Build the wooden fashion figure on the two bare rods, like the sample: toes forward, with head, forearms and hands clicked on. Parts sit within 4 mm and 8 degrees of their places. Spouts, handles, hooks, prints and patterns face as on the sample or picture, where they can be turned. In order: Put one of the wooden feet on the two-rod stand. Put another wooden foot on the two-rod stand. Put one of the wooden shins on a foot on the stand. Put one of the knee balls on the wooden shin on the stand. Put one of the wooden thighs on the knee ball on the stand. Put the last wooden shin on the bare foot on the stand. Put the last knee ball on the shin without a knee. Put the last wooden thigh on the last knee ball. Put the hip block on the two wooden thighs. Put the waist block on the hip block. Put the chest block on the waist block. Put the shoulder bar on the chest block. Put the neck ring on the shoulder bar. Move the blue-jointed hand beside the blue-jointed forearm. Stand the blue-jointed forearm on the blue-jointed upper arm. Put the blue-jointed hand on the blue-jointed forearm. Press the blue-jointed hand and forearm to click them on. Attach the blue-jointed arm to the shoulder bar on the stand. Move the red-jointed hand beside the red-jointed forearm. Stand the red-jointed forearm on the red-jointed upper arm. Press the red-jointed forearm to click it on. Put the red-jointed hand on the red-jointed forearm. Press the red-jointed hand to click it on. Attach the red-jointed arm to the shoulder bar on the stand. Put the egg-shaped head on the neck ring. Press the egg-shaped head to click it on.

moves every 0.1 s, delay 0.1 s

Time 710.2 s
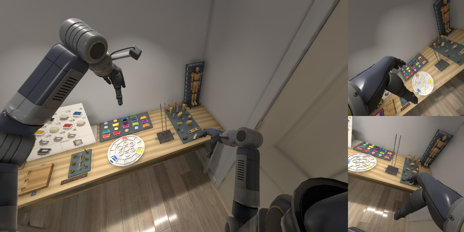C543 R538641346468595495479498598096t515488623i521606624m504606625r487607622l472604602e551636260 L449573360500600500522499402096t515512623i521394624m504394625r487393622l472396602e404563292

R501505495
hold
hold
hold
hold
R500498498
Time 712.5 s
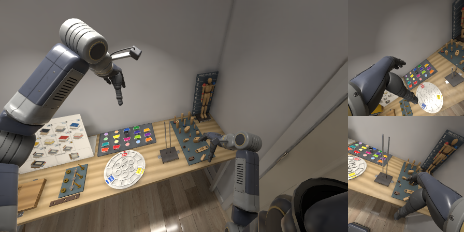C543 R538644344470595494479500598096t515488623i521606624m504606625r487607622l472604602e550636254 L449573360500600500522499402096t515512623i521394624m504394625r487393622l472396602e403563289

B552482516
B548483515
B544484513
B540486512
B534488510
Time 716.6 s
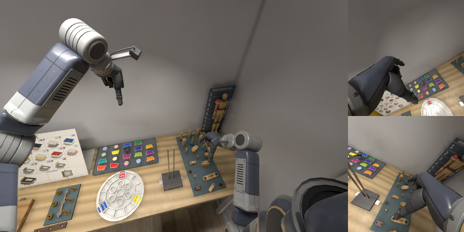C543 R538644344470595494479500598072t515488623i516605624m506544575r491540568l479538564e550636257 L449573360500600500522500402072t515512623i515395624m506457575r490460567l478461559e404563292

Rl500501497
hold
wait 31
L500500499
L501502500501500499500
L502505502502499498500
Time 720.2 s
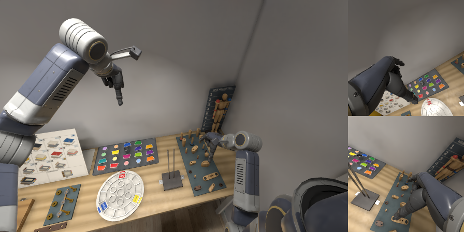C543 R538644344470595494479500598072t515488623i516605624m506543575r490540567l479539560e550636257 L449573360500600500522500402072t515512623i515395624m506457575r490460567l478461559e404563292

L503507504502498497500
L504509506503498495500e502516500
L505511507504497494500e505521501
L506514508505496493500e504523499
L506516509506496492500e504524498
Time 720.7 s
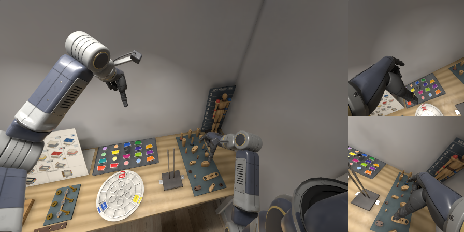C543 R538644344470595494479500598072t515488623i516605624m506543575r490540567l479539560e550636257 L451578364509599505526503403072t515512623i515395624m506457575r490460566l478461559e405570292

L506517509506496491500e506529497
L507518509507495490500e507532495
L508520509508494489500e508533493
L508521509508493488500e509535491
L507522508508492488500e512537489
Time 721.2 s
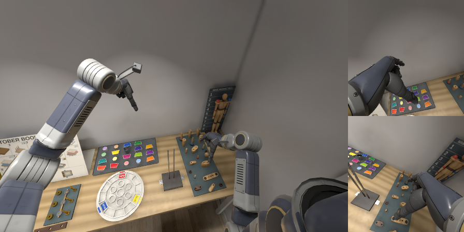C543 R538644344470595494479500598072t515488623i516605624m506543575r490540567l479539560e550636257 L456588371526595519536509407072t515512623i515395624m506457575r490460566l478461559e407586289

L507522506508492487500e513538486
L506523505508492486500e514539482
L504523503509491486500e516539479
L503523500509490486500e518538476
L501523497509489486500e519537473
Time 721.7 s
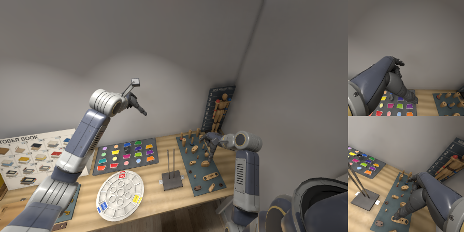C543 R538644344470595494479500598072t515488623i516605624m506543575r490540567l479539560e550636257 L460601375544581539554511416072t515512623i515395624m506457575r490460566l478461559e415607281

L500524494508489486500e520535469
L499524491508489487500e522532466
L497523488508490488500e523530464
L496523485508490488500e523527461
L494522482507489489500e523523459
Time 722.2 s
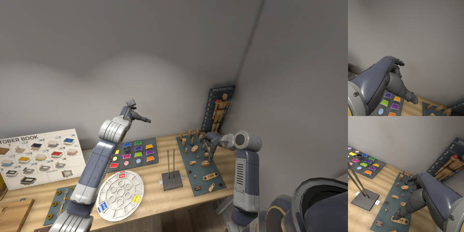C543 R538644344470595494479500598072t515488623i516605624m506543575r490540567l479539560e550636257 L459613372552561560572507430072t515512623i515395624m506457575r490460566l478461559e426626263

L494521479507490491500e523518458
L494521476507491492500e522515457
L494520474506491492500e522511456
L494519472505492493500
L495518471505493495500
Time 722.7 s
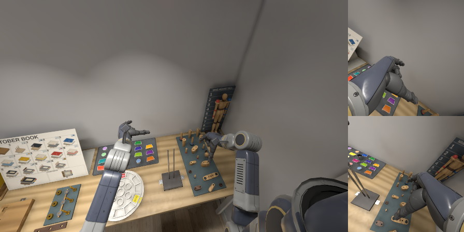C543 R538644344470595494479500598072t515488623i516605624m506543575r490540567l479539560e550636258 L456624360548545575584502445072t515512623i515395624m506457575r490460566l478461559e439636239

L495517470505494496500
L496515469504495497500
L498513469503496498500
L499511470502497498500e514493464
L500510471502498498500e511491467
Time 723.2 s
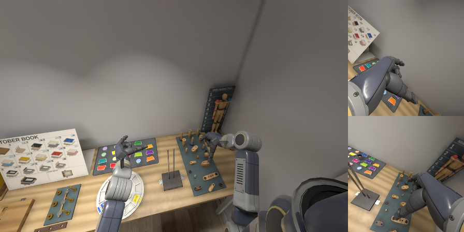C543 R538644344470595494479500598072t515488623i516605624m506543575r490540567l479539560e550636258 L454632344543536583589500454072t515512623i515395624m506457575r490460566l478461559e450635216

L502509472502499499500e511490469
L502508474e511489471
L503507476e509488475
L503506478e508488478
L503505480e507489481
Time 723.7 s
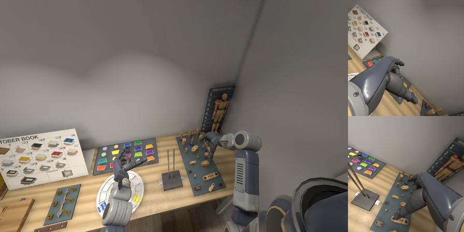C543 R538644344470595494479500598072t515488623i516605624m506543575r490540567l479539560e550636258 L455637330542534584589500455072t515512623i515395624m506457575r490460566l478461559e456629199

L502504483500501500500
L503503486
L502502489
L502501492
L501500494500501500500
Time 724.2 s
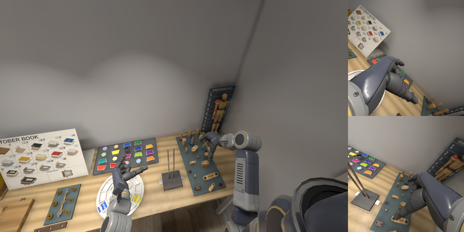C543 R538644344470595494479500598072t515488623i516605624m506543575r490540567l479539560e550636258 L456639323543534583589500454072t515512623i515395624m506457575r490460566l478461559e460624191

L500500497
hold
hold
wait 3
L500499498
L500499497
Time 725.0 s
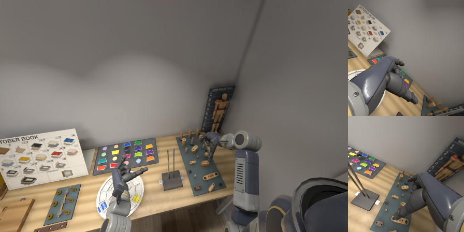C543 R538644344470595494479500598072t515488623i516605624m506543575r490540567l479539560e550636258 L456639322544534583588500453072t515512623i515395624m506457575r490460566l478461559e460623190

hold
hold
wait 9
R500502496501499498500t500505501i499495501
R500506493503497495500t500512501i499489501
R500512489505495492500i500488501
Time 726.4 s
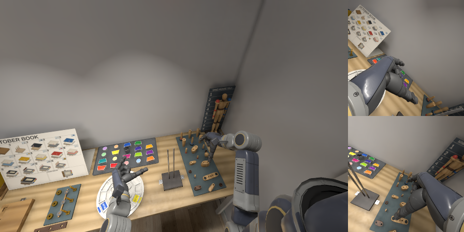C543 R538645344471595494478500598070t515489623i515604624m506543575r490540567l479539560e550636257 L456639322544534583588500453072t515512623i515395624m506457575r490460566l478461559e460623189

R501516485506494489500t500513500i500487500
R501519483507493487500t500513500i500487500
R502521482507493487500t500514500i500487500
R502521482508492487500t500514500i500487500
R502521482508492486500t500512500i500488500
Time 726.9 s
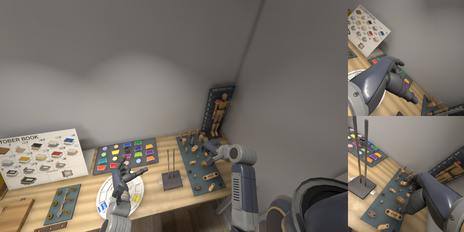C543 R540654337491600503467495594039t515509624i515583625m506543575r490540567l479539560e546636243 L456639322544534583588500453072t515512623i515395624m506457575r490460566l478461559e460623189

R502521482508492486500t500510500i500494500
R501522481508492486500t500507500i500495500
R501522481507493486500t500502500i500497500
R502522482507493486500t500498500i500499500
R502522482508492487500t501509498i501490498m500500498r500500498l500500499
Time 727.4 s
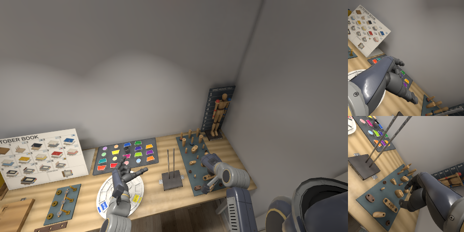C543 R542666328516597518451492587020t515523624i515571625m506543575r490540567l479539560e543630222 L456639322544534583588500453072t515512623i515395624m506457575r490460566l478461559e460623189

R503522482508492487500t500502500i500499500m500500499r500500499l501500500
R503522482508492486500t501510498i501490498m500500499r500500499l500500499
R503523482508493486500t499497501i499504501m500500501r500500501l500500501
R503523482508493486500
R503523484507492487500
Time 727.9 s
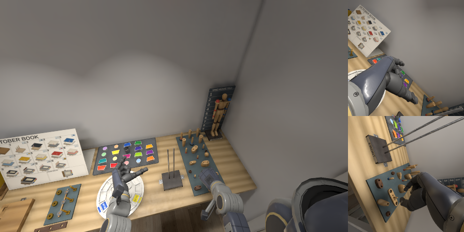C543 R544678319536586535437495578010t516529623i516564624m506543573r490540566l479539559e545620207 L456639322544534583588500453072t515512623i515395624m506457575r490460566l478461559e460623189

R506526489506493489500
R509529496505495491500t500499500
R509525502503498495500
R507517505
R503508504500500500500
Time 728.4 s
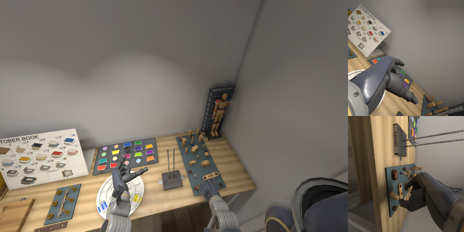C543 R548692316547574548429500570018t515524624i515570625m506543574r490540566l478539560e549619205 L456639322544534583588500453072t515512623i515395624m506457575r490460566l478461559e460623190

hold
hold
hold
R500500499
hold
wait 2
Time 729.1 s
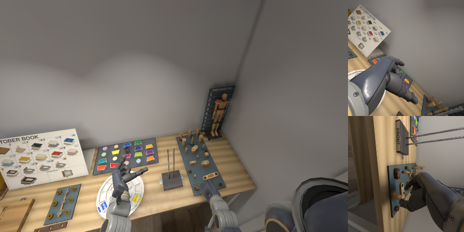C543 R549694316547575548429500570018t515524624i515570625m506543574r490540566l478539560e550620206 L456639322544534583588500453072t515512623i515395624m506457575r490460566l478461559e460623190

hold
hold
R500500500
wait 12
R502504503
R504510506500499500500
R506515507
R508517508
R507514507
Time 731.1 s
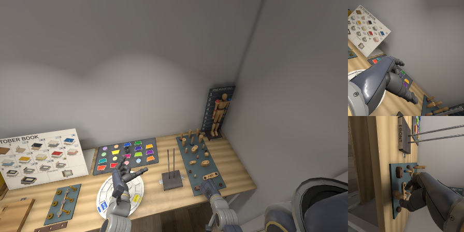C543 R550698319546575548428500569018t515524624i515570625m506543574r490540566l478539560e554622210 L456639322544534583588500453072t515512623i515395624m506457575r490460566l478461559e460623190

R505509505
hold
R500501500
hold
R500500499
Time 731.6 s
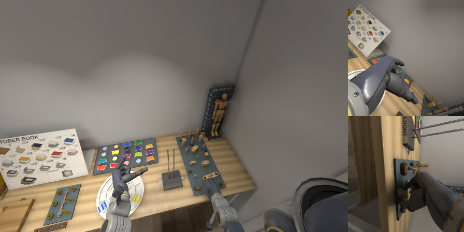C543 R553702321546575548428500569018t515524624i515570625m506543574r490540566l478539560e556624213 L456639322544534583588500453072t515512623i515395624m506457575r490460566l478461559e460623189

hold
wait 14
Rt500505500i500495500
hold
Rt500505500i500495500
Rt500504500i500495500
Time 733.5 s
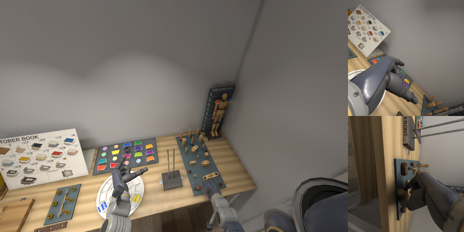C543 R553702321546575548428500569012t515528624i515566625m506543574r490540566l478539560e556624213 L456639322544534583588500453072t515512623i515395624m506457575r490460566l478461559e460623189

Rt500504500i500495500
Rt500504500i501495500
Rt500503499i500496499
Rt501510497i502489496m500500498r500500498l500500498
Rt502518494i503482493m500500497r500500497l501500497
Rt502520493i503481493m500500497
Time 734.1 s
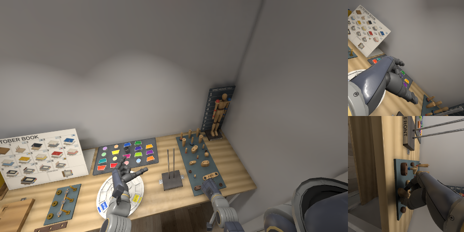C543 R553702321546575548428500569007t515531624i515562625m506543574r490540566l478539560e556624213 L456639322544534583588500453072t515512623i515395624m506457575r490460566l478461559e460623189

R500498500t502520493m500500497r500500497l501501497
R500491499m500500497r500500497
R498482499501499499500m500500497l500500498
R492470500501497500500m500500497r500500497l500500498
R486462500500494500500
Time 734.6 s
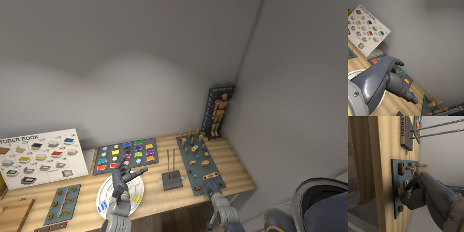C543 R552699321546574549428500569006t515532624i515561625m507544569r491540561l479540555e556623211 L456639322544534583588500453072t515512623i515395624m506457575r490460566l478461559e460623189

R479458500500490500500m500500497r500500497l500501498
R474457500500488500500e515493494
R472457500500487500500m500500497r499501498l500501498e515495498
R471457501500486500500e517498503
R472458502500485500500e518501508
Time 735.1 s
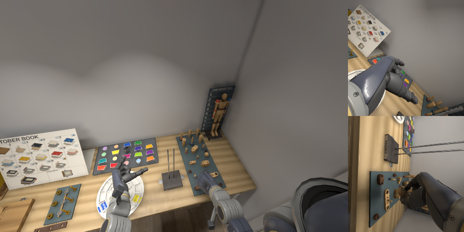C543 R540676321537574556416500555006t515532624i515561625m507544565r491540558l479541553e562619207 L456639322544534583588500453072t515512623i515395624m506457575r490460566l478461559e460623190

R474459502500485500500m500501498r500501499l500501499
R477464502500487500500
R481470502500489500500
R485477502500491500500r500502499
R487481502500493500500
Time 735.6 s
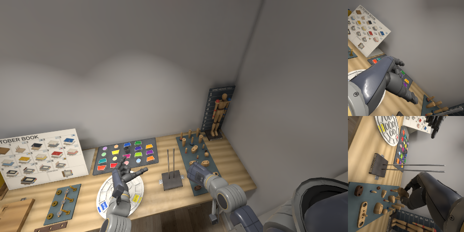C543 R527656323521574564405500532006t515532624i515561625m507545562r490541557l478542551e570621213 L456639322544534583588500453072t515512623i515395624m506457575r490460566l478461559e460623189

R487479502500492500500
R485473502500490500500
R482465503500487500500
R480458504500485500500
R480454505500483500500
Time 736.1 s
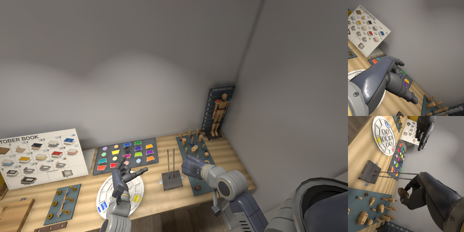C543 R518642324509574567401500513006t515532624i515561625m507545562r490543556l478542551e568628224 L456639322544534583588500453072t515512623i515395624m506457575r490460566l478461559e460623190

R481453505499483500500
R479456506499484500500
R476464506500486500500
R471479506500491500500
R468493505499495500500 L500499499
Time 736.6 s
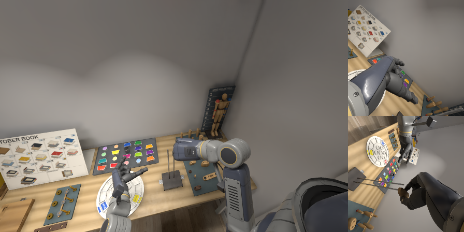C543 R506618327489574567401500483006t515532624i515561625m507545562r490543556l478542551e545636254 L456639322544534583588500453072t515512623i515395624m506457575r490460566l478461559e460623189

R474501502
R483503501
R492502500
R497500499
hold
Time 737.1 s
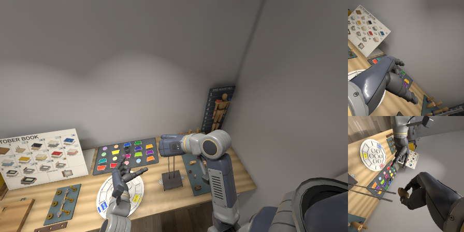C543 R494617329486575565402500479006t515532624i515561625m507545562r490543556l478542551e540636260 L456639322544534583588500453072t515512623i515395624m506457575r490460566l478461559e460623189

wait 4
R501499498
hold
hold
R501500499
hold
hold
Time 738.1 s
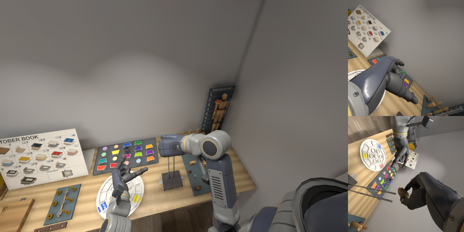C543 R494617329486574565402500479006t515532624i515561625m507545562r490543556l478542551e540636259 L456639322544534583588500453072t515512623i515395624m506457575r490460566l478461559e460623189

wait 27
R500505499501501500500
R501510499501502500500
R501510498
R501507499
R501506499
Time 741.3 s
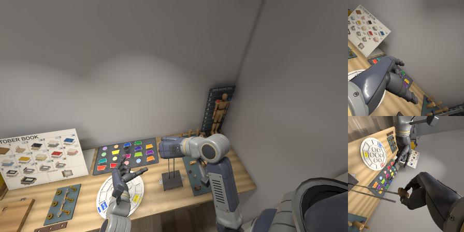C543 R494620329487574566402500481006t515532624i515561625m507545562r490543556l478542551e543636256 L456639322544534583588500453072t515512623i515395624m506457575r490460566l478461559e460623189

R501506499
R500506499
R500506499
hold
hold
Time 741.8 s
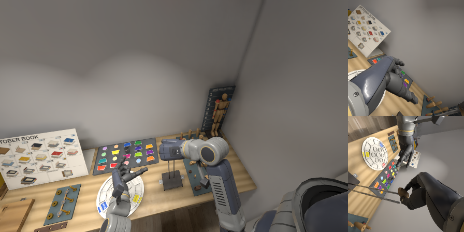C543 R494624329487574566402500481006t515532624i515561625m507545562r490543556l478542551e546636253 L456639322544534583588500453072t515512623i515395624m506457575r490460566l478461559e460623189

hold
hold
hold
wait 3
Rt502518494i504480493
hold
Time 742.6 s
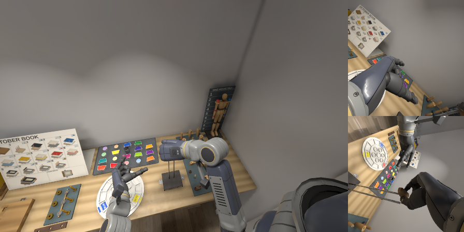C543 R494624329487574566402500481006t515532624i515561625m507545562r490543556l478542551e546636253 L456639322544534583588500453072t515512623i515395624m506457575r490460566l478461559e460623189

hold
hold
hold
hold
hold
hold
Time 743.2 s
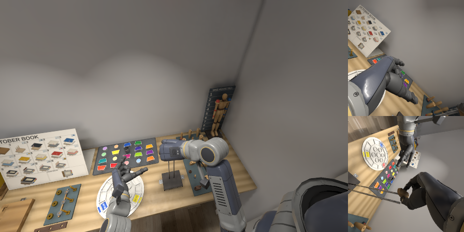C543 R494624329487574566402500481006t515532624i518561626m507545562r490543556l478542551e546636253 L456639322544534583588500453072t515512623i515395624m506457575r490460566l478461559e460623189

hold
hold
Rt504518494i501480492
hold
hold
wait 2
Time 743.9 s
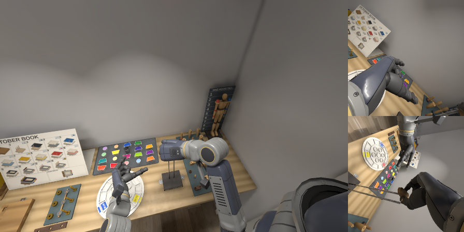C543 R494624329487574566402500481006t516532624i516561625m507545562r490543556l478542551e546636253 L456639322544534583588500453072t515512623i515395624m506457575r490460566l478461559e460623189

hold
hold
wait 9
R500506498
R500511498501500500500
R501510498505500501500
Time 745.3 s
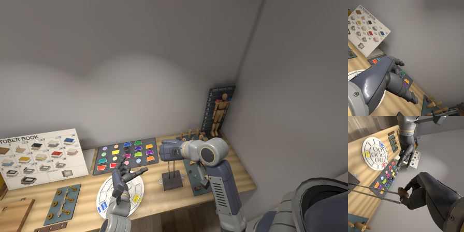C543 R494625329487574566402500481006t517532624i516561625m507545562r490543556l478542551e547636252 L456639322544534583588500453072t515512623i515395624m506457575r490460566l478461559e460623189

R501507497509500502500
R501505497512500503500
R501503497512500503500
R501501497510500502500
R501500497506500501500
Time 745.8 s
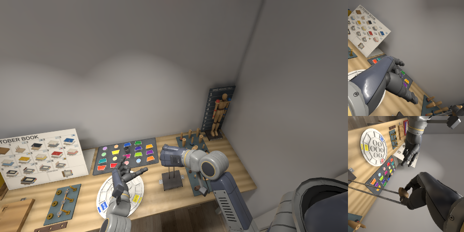C543 R494629329485562577402499481006t516532624i516561625m507545562r490543556l478542551e558635241 L456639322544534583588500453072t515512623i515395624m506457575r490460566l478461559e460623189

R500500498500500500500
R500501499495500499500t501518494
R500511499493500498500
R500523499493500498500
R500537499495500499500
